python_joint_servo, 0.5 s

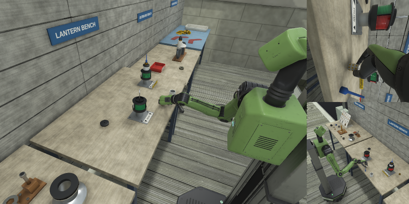R joints 1 34 111 -59 -24, 529 -410 34, 29 -72 -63, 93 38 0, 9, tips 15 29 124, 15 63 125, 6 44 71, -10 40 63. Torso joints 692. Base. Camera 295 577 778, 24 -77 -59, -94 -34 5
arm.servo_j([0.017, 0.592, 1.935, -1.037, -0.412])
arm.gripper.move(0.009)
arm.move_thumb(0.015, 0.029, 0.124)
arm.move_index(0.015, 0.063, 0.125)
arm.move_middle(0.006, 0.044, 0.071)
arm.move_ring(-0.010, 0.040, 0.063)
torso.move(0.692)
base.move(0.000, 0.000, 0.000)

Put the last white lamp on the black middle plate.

arm.servo_j([0.049, 0.603, 1.987, -1.111, -0.419])
arm.gripper.move(0.000)
arm.move_thumb(0.016, 0.040, 0.121)
arm.move_index(0.017, 0.052, 0.122)
arm.move_middle(0.007, 0.044, 0.065)
arm.move_ring(-0.010, 0.041, 0.057)
